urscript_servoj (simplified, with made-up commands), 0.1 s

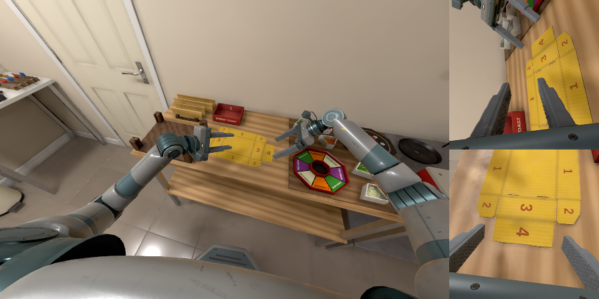R joints 50 39 -49 85 -87 78 -46, 650 -174 50, -1 64 -76, 97 -17 -16, 128. L joints 20 33 -29 131 -137 59 -65, 571 59 141, 59 -69 -43, -54 6 -84, 45. Torso joints 756. Base. Camera 130 11 626, 62 10 -77, 15 -99 0
right: servoj([0.8777, 0.6893, -0.8566, 1.4789, -1.5103, 1.3570, -0.8048])
right: rq_move(0)
left: servoj([0.3453, 0.5676, -0.5082, 2.2904, -2.3889, 1.0331, -1.1289])
left: rq_move(165)
set_torso([0.756])
set_base([0.000, 0.000, 0.0000])

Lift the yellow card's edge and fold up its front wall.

right: servoj([0.8010, 0.7466, -0.8462, 1.6329, -1.6179, 1.2133, -0.7990])
left: servoj([0.3459, 0.5668, -0.5085, 2.2880, -2.3892, 1.0328, -1.1293])
